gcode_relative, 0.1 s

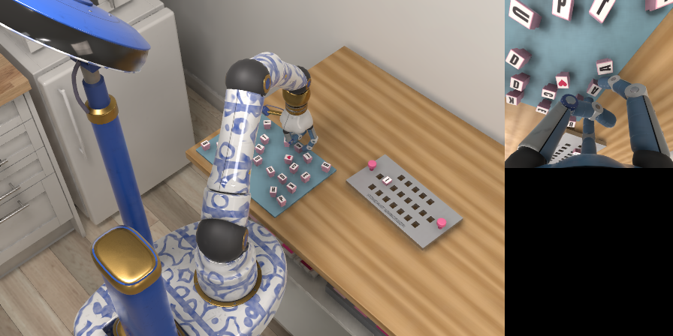R 508 233 42, 0 0 -100, 100 0 0, 36, tips 0 29 102, 22 12 147, -22 12 147. Base. Camera -415 -717 1513, 40 50 -76, 75 -66 -5

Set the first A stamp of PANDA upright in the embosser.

G91 G1 X0.0 Y0.0 Z0.0 A0.0 B0.0 C-0.3 S36.3
